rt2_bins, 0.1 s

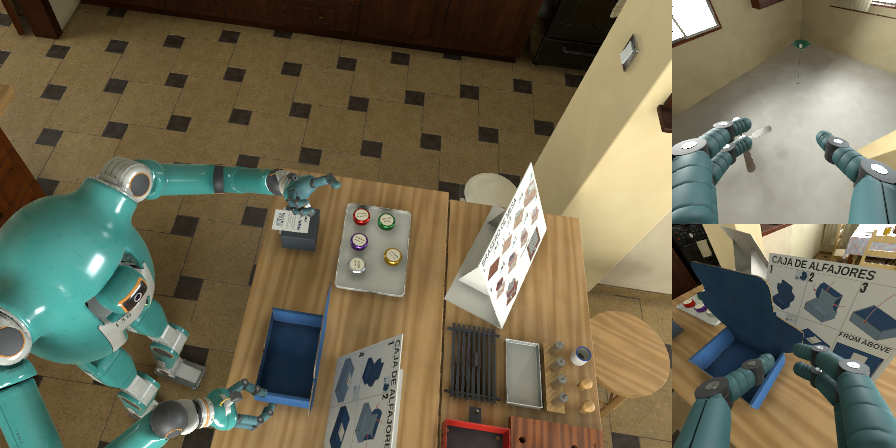R 567 -92 1049, 58 58 -57, 71 -71 0, 20, tips 0 -19 145, 12 18 146, -12 18 146. L 520 325 1305, 66 -39 64, 44 89 9, 71, tips 0 44 146, 12 -43 147, -12 -43 147. Base. Camera 793 -366 2356, -17 51 -84, 92 39 5

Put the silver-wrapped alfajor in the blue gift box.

0 128 128 128 128 128 128 215 128 128 128 128 128 128 128 128 128 134 135 120 97 144 116 112 128 128 128 128 128 128 128 128 128 128 128 128
